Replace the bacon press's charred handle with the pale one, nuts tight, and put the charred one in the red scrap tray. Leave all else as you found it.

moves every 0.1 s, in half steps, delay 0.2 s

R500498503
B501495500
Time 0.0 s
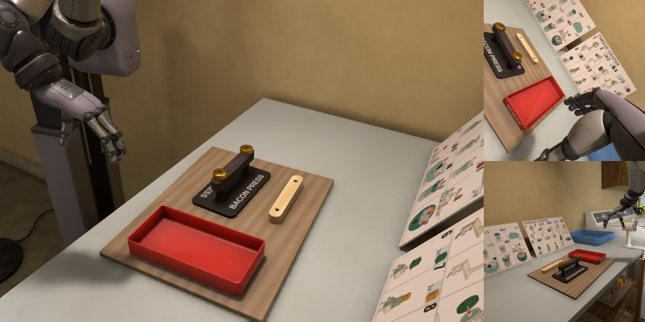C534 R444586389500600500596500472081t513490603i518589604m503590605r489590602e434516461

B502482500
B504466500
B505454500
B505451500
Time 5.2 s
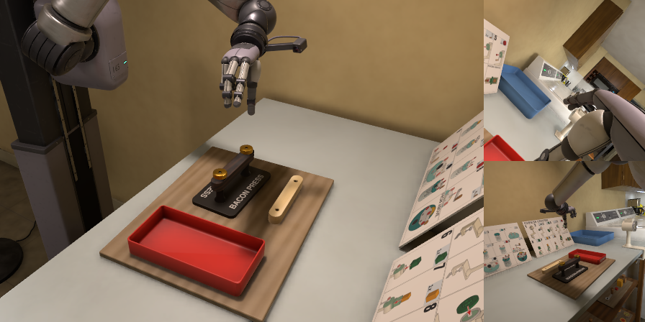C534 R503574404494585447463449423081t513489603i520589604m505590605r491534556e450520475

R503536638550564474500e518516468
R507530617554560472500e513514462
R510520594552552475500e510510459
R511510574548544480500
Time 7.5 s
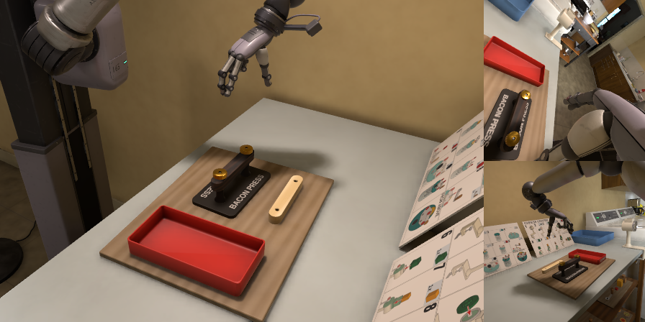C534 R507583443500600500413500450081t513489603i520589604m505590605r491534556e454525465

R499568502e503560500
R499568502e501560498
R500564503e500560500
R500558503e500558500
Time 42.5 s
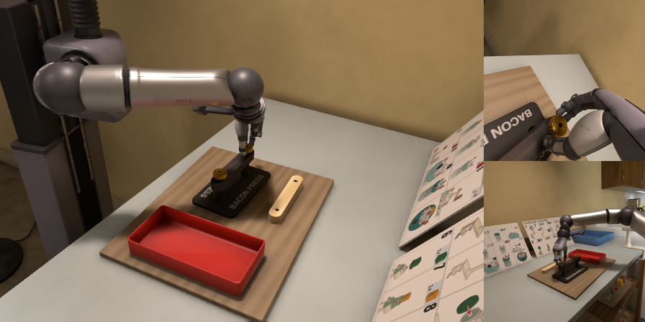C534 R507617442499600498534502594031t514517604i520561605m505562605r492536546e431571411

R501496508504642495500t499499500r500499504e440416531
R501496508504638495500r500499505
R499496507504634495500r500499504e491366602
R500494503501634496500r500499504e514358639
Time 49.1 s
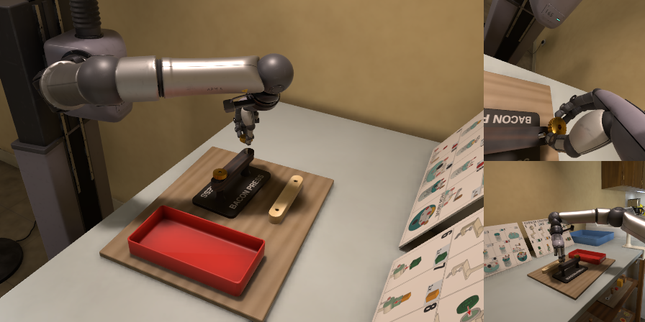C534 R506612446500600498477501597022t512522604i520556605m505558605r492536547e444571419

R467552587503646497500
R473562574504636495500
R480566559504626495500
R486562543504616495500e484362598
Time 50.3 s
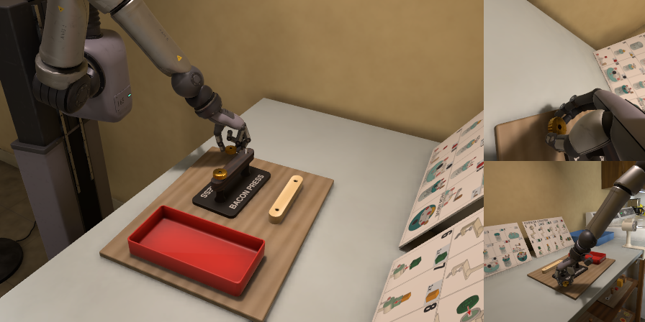C534 R499631464499600500600501507022t513522604i520556605m505558605r492536547e427531456

R501512498e515506523
Re510502510
R500502503
hold
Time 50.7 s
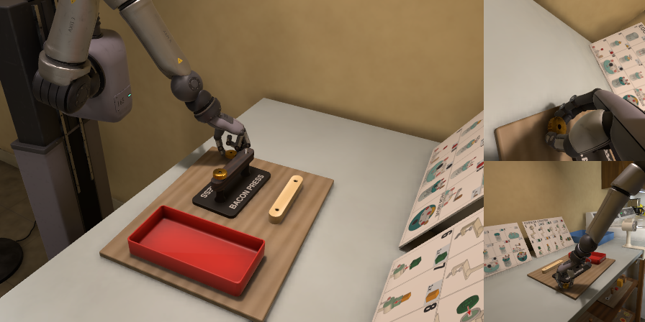C534 R499634463500600500600500502022t514522604i520556605m505558605r492537547e431531468

hold
hold
R500500500500502500500t500508498i500497499m500496499
R500500500500504500500t500502500i500499500m500499500
R500500500500506500500t500499500i500501500m500501500
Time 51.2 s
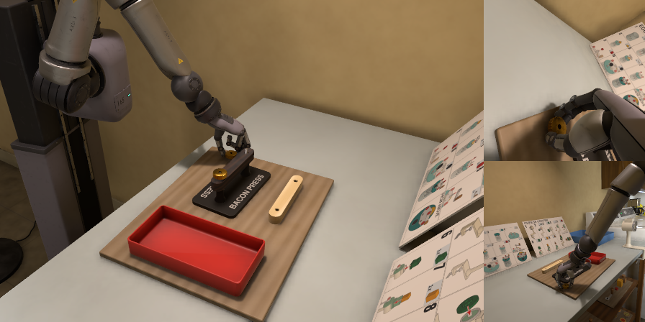C534 R499634463500600499600500502022t514522604i520556605m505558605r492537547e431531469

R499496502t500498500i500502500m500502500
R499476502500504500500t500497500i500504500m500503500
R500456503500504500500t500495500i500505500m500505500
R500448500500514500500t500494500i500506500m500505500r500499504
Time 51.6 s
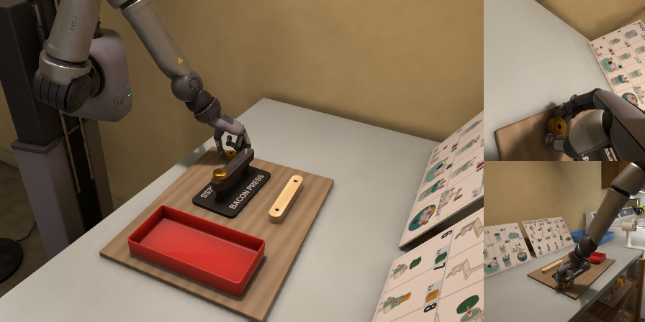C534 R499634463500600499600500499026t513520604i520558605m505560605r492537547e432531470

R500456500500526500500r500498505
R497468500502534501500t499497500r500498506e472492521
R499474502502540501500r500499504e476494504
R500476500500542500500r500499503e479496472
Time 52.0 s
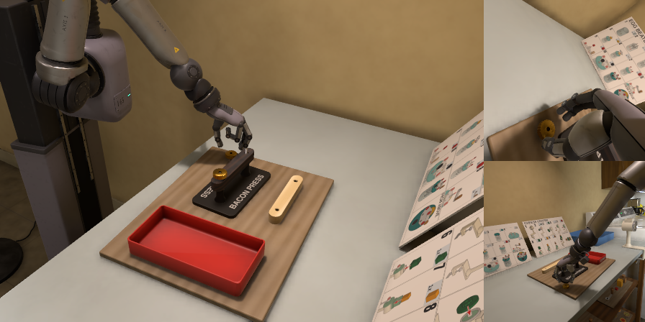C534 R499627463500600500600500491037t513514604i520564605m505565605r492535551e426529467

R502472494498542499500e482498462
R504470493498544496500e485498464
R501454483500566497500e483500458
R498428465498600499500e484502453
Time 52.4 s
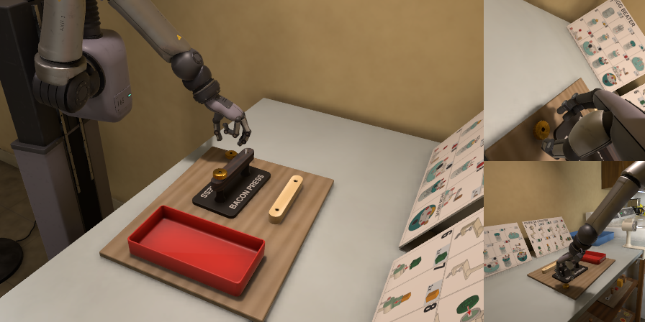C534 R499624463499600500595501470039t513514604i520565605m505565605r492534555e422528466

R492412434500628500500e491502467
R486410408500646500500e507502495
R481424385502652501500e527504517
R480442374499654502500e549512522
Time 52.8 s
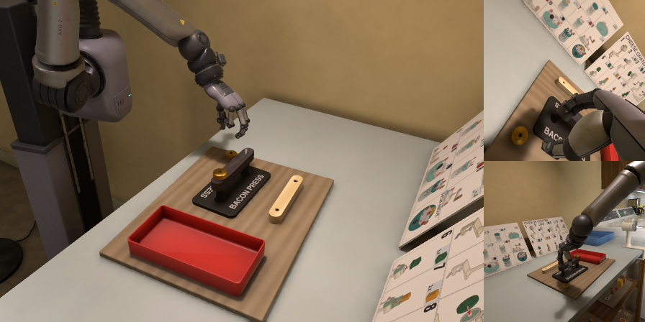C534 R499613456501600500569499428039t513514604i520565605m505565605r492534555e420529459

R480464367499656502500e572522513
R480484364499656502500e591536500
R481504375499656502500e606548494
R484520394499654502500e611562483
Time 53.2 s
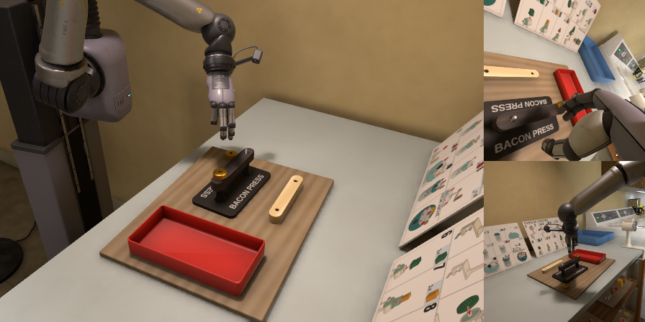C534 R496605437500600500495500400039t513514604i520565605m505565605r492534555e425530461

R490528424497654500500e608574473
R494532454497652500500e597580461
R496526476497622500500
R498516490499576502500
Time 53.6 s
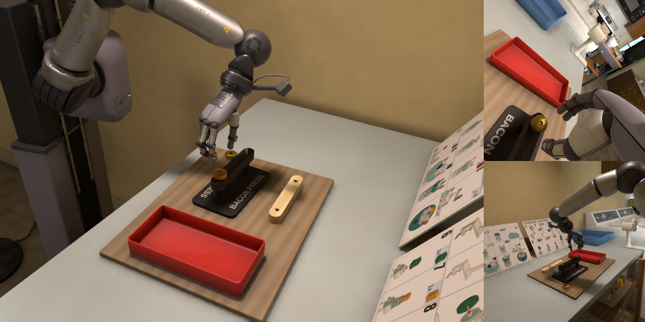C534 R494607421500600501423501436039t513514604i520565605m505565605r492534555e441538459

hold
hold
hold
hold
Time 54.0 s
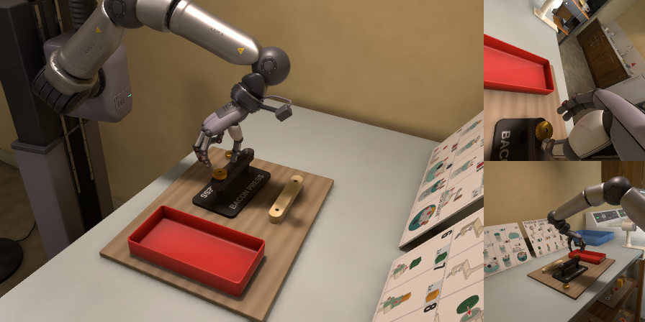C534 R494610419500600500403500474039t513514604i520565605m505565605r492534555e450546454

R499510502
R499522502
R499534502
R499536502
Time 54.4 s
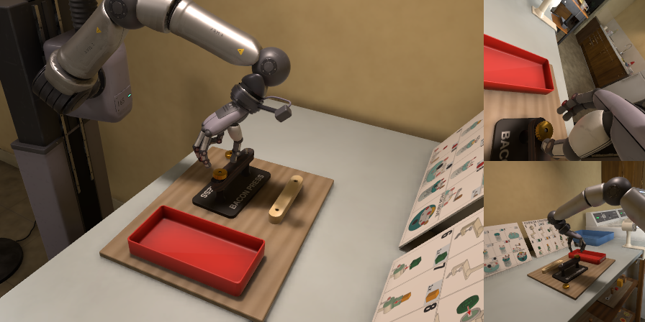C534 R494611419500600500403500475039t513514604i520565605m505565605r492534555e450547454

R499532502
R499524502
hold
hold
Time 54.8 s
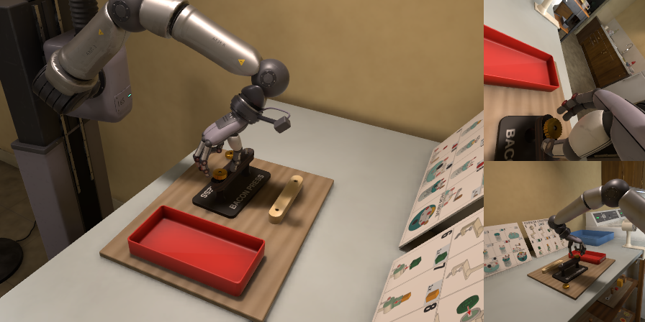C534 R494616419500600500403500475039t513514604i520565605m505565605r492534555e452548454

hold
hold
Rt500504500i500496500m500496500
R500498503500498500500t500508500i500492500m500492500
R500498503500496500500t500506500i499498500m500498500
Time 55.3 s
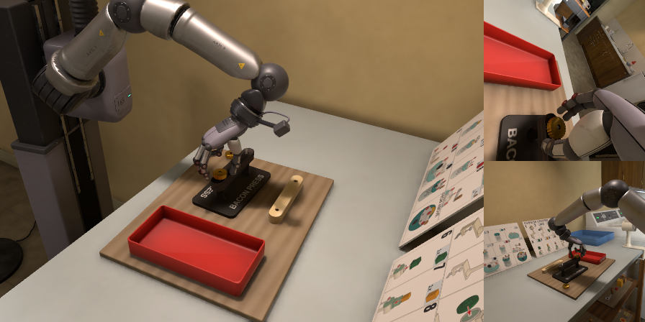C534 R493618418500600500403500475039t513514604i520565605m505565605r492534555e452548454

R500498503500494500500t500502500i500498500m500498500
R499498502500492500500t500504500i500495500m500495500
R499498502500492500500i500495500m500495500
R499498502500484500500t500505500i500496500m500496500
